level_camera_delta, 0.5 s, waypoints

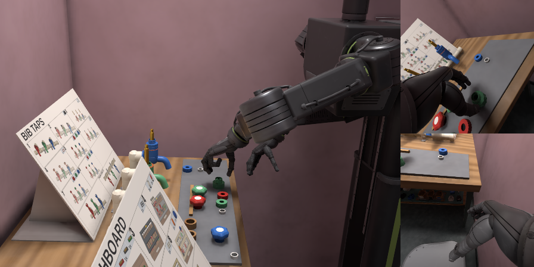R 231 595 1328, 8 84 -53, -88 31 36, 81, tips 13 -10 103, 18 89 104, 3 90 105, -11 90 102, -24 88 86. L 69 511 1130, 0 100 0, 95 0 -33, 44, tips 13 -11 105, 20 -67 105, 5 -68 105, -8 -34 55, -18 -33 50. Camera 570, 1 33 94, 100 -3 0

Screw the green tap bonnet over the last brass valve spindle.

R500500500 L500536499500500500501t500500500i500500500m500500500r500501500l500500500
